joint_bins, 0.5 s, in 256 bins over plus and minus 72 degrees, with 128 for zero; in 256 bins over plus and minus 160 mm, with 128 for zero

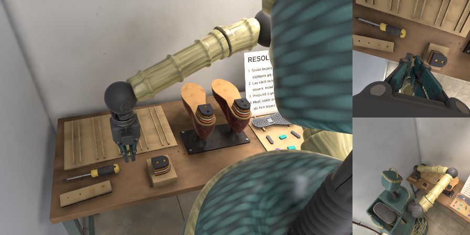R joints 107 19 74 118 -81 -74 -77, 553 101 163, 1 -1 -100, -14 -99 0, 8. Torso joints 639. Base. Camera 2 204 822, 66 -32 -67, -41 -91 3

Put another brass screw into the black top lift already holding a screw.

135 152 129 139 133 123 115 14 128 128 128 128
